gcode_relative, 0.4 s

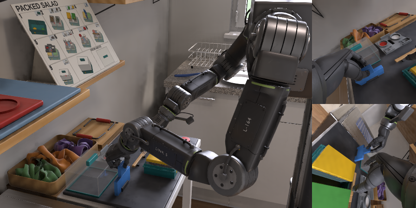R 429 -73 102, 33 -6 -94, 41 91 9, 44, tips 13 0 104, 13 77 105, 6 37 61, -8 34 53, -18 33 47. L 485 63 96, -8 -30 -95, -99 9 6, 7, tips 13 -30 104, 20 -50 105, 5 -50 105, -8 -34 52, -18 -33 48. Base. Camera 159 960 684, 22 -90 -37, -97 -23 1

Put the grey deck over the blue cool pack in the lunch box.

T1 G91 G1 X38.6 Y-10.3 Z-5.0 A4.0 B4.5 C-13.6 S43.7
T1 M100 (ring) 0.0 0.0 1.9
T2 G91 G1 X0.0 Y0.4 Z2.2 A0.0 B0.0 C0.0 S0.0
T2 M100 (ring) 0.1 0.1 -1.5
T2 M100 (little) -0.5 0.0 -1.8
